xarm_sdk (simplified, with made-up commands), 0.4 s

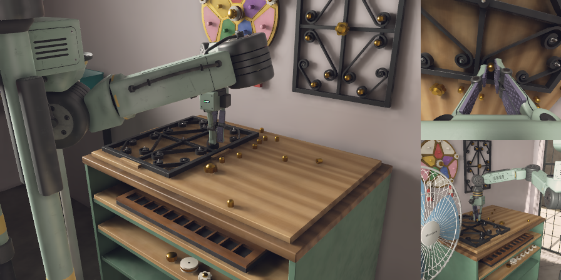R 718 50 52, 0 0 -100, 98 18 0, 14. Base. Camera -136 -697 477, 70 62 -36, 66 -75 -2
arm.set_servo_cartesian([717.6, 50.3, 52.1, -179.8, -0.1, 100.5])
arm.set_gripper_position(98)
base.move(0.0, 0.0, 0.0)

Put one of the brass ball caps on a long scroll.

arm.set_servo_cartesian([717.6, 50.4, 52.0, -179.8, -0.1, 100.5])
arm.set_gripper_position(170)
